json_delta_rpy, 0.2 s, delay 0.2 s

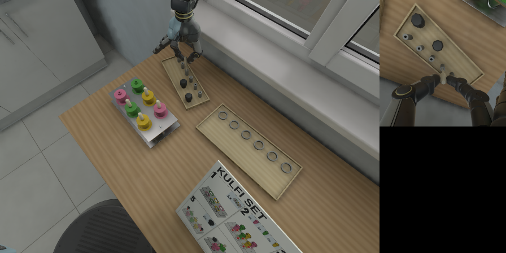R 879 -240 111, 0 0 -100, 17 98 0, 10, tips 0 -17 176, 30 124 157, 0 16 178, -30 125 157. Base. Camera 304 -419 689, 42 13 -90, 26 -97 -2

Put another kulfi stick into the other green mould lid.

{"arm": {"position": {"x": -0.7, "y": 0.3, "z": 27.7}, "grip": 0.00, "thumb": {"thumb_x": 0.0, "thumb_y": 3.3, "thumb_z": -1.9}, "index": {"index_x": 0.0, "index_y": -2.0, "index_z": 2.0}, "middle": {"middle_x": 0.0, "middle_y": -4.9, "middle_z": -2.8}, "ring": {"ring_x": 0.0, "ring_y": -3.1, "ring_z": 2.1}}}
